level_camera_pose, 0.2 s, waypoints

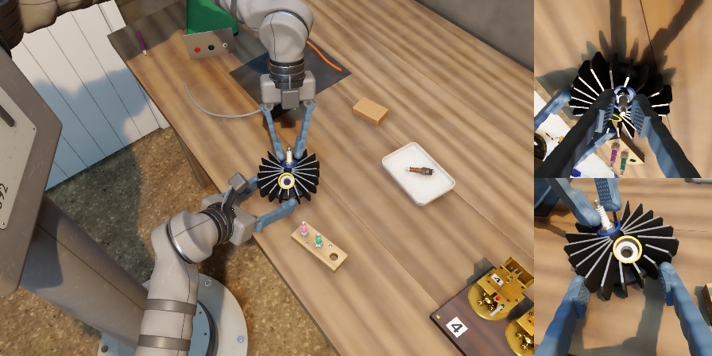R -82 740 449, 50 58 65, 79 0 -61, 79. L -38 703 532, -6 93 -37, 99 11 10, 19. Camera 768, -10 83 55, 99 12 0
R479685362550558565579500439079 L490676383494593463599511510019

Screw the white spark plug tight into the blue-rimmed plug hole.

R479685362550557565579500439070 L490676383493593464573529562019
